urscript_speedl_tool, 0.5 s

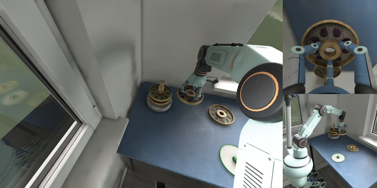R 294 501 451, 0 100 0, -70 0 -71, 51, tips 0 -33 146, 29 17 146, -29 17 146. Base. Camera 1437, 0 75 66, 100 0 0

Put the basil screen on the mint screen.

speedl(in_tool([-0.119, 0.054, -0.158, -0.01, 0.00, -0.70]), a=5)
rq_move(191)
set_thumb([0.000, 0.000, 0.000])
set_index([0.000, 0.000, 0.000])
set_middle([0.000, 0.000, 0.000])
set_base([0.000, 0.000, 0.000])
